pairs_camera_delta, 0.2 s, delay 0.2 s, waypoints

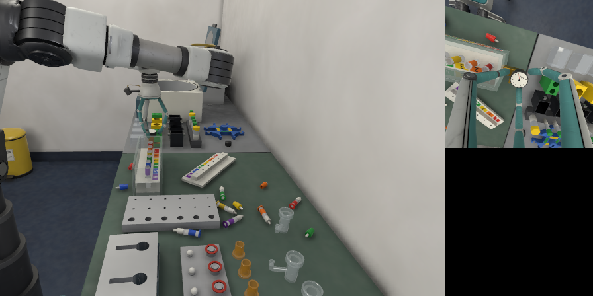R -287 -63 1160, -8 91 41, 9 -40 91, 49, tips 0 -31 200, 27 15 199, -27 16 199. Base. Camera 541, 8 -91 -40

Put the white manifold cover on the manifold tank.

position x=+16 y=-25 z=-10 rotation rx=-0.4 ry=+4.2 rz=+1.6 grip=+11 thumb thumb_x=+0 thumb_y=-5 thumb_z=+0 index index_x=+5 index_y=+3 index_z=+0 middle middle_x=-5 middle_y=+3 middle_z=+0 | base forward=+0 left=+0 turn_left=+0.0
